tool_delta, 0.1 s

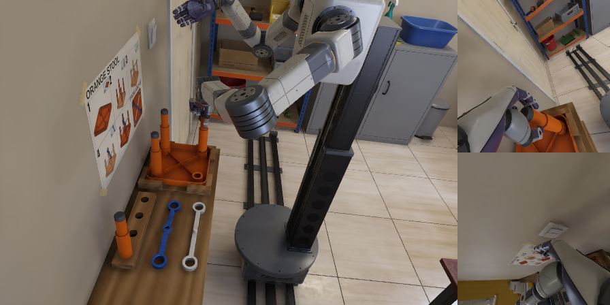R -96 295 1146, -3 -14 -99, -90 43 -3, 96, tips 15 -12 123, 21 106 124, 4 106 125, -13 107 122, -28 104 102. L -25 656 1002, 1 100 0, 24 0 -97, 34, tips 15 -22 124, 24 -71 125, 6 -71 125, -10 -41 66, -22 -39 59. Base. Camera 839, 6 62 78, 99 -10 0

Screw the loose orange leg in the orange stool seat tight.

R500500501 L500500500500500455499t500500500i500500500m500500500r500500500l500500500
